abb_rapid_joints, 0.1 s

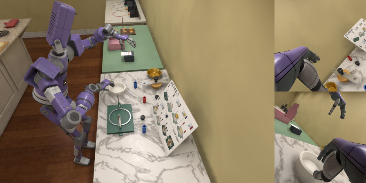R joints 69 36 -87 129 2 -39 52, 349 109 937, 25 44 -86, 43 75 50, 32, tips 15 24 124, 21 70 125, 4 72 125, -12 73 122. L joints 27 67 26 125 67 -69 18, 472 356 1178, 42 -6 -90, -90 13 -43, 96, tips 15 12 123, 21 -106 124, 4 -106 125, -13 -107 122. Torso joints 469. Base. Camera 764 -1007 1920, -12 74 -66, 99 15 -1
T_ROB_R: MoveAbsJ [68.8,35.8,-87.5,128.6,2.0,-39.3,52.4], vmax, fine, tool0;
T_ROB_R: g_MoveTo 32.0;
T_ROB_R: Set_thumb [15.2,24.1,123.8];
T_ROB_R: Set_index [20.9,70.3,125.2];
T_ROB_R: Set_middle [4.1,71.9,125.4];
T_ROB_R: Set_ring [-12.4,72.7,121.7];
T_ROB_L: MoveAbsJ [26.7,67.4,26.2,125.4,67.2,-69.2,18.4], vmax, fine, tool0;
T_ROB_L: g_MoveTo 96.0;
T_ROB_L: Set_thumb [15.1,12.0,123.1];
T_ROB_L: Set_index [21.1,-105.7,124.2];
T_ROB_L: Set_middle [4.0,-106.3,125.3];
T_ROB_L: Set_ring [-12.5,-106.9,121.6];
Set_torso [469.0];
Set_base [0.0,0.0,0.0];

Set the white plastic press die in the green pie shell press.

T_ROB_R: MoveAbsJ [68.6,36.0,-87.4,128.4,1.9,-39.0,52.3], vmax, fine, tool0;
T_ROB_R: g_MoveTo 35.0;
T_ROB_R: Set_thumb [14.7,21.9,124.3];
T_ROB_R: Set_index [20.9,72.0,125.7];
T_ROB_R: Set_middle [4.1,71.8,125.1];
T_ROB_R: Set_ring [-12.5,72.7,121.7];
T_ROB_L: Set_thumb [15.0,12.0,123.1];
T_ROB_L: Set_index [21.1,-105.6,124.2];
T_ROB_L: Set_middle [3.9,-106.2,125.3];
T_ROB_L: Set_ring [-12.6,-106.9,121.5];
Set_base [-0.1,-0.1,0.0];
